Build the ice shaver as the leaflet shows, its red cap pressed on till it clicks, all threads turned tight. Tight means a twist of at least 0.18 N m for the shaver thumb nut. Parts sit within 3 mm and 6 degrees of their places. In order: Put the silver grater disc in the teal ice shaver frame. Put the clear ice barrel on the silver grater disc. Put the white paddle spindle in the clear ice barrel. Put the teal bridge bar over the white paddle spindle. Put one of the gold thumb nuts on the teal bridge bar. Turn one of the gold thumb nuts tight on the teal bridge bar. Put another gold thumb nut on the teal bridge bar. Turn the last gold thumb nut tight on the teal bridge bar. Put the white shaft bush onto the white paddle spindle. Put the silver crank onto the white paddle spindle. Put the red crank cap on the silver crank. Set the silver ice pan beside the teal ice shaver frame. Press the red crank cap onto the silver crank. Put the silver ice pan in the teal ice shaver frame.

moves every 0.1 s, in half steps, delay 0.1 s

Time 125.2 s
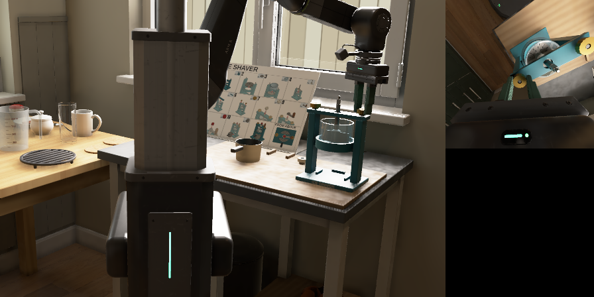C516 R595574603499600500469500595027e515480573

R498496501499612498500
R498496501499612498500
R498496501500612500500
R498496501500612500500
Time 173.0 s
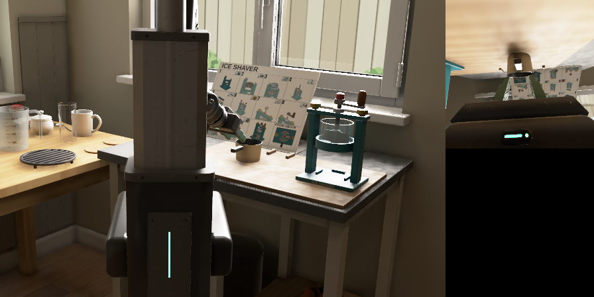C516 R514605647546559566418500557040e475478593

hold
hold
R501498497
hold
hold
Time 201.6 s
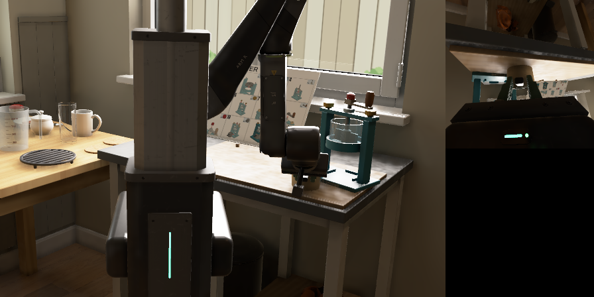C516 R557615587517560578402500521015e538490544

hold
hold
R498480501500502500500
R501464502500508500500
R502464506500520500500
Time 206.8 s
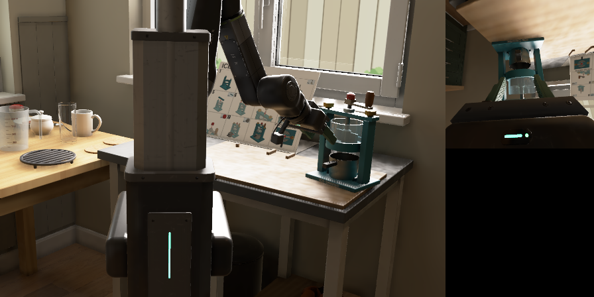C516 R569590596559560554432500574060e497471561

hold
hold
hold
hold
hold
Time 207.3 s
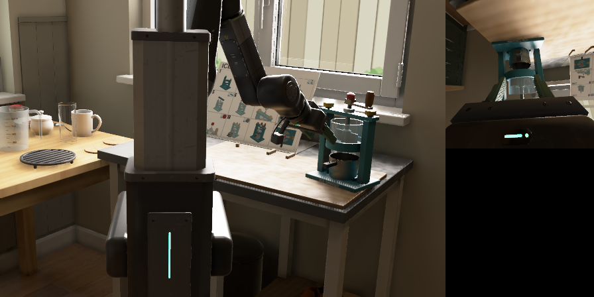C516 R569590596559560554432500574060e497471561

done
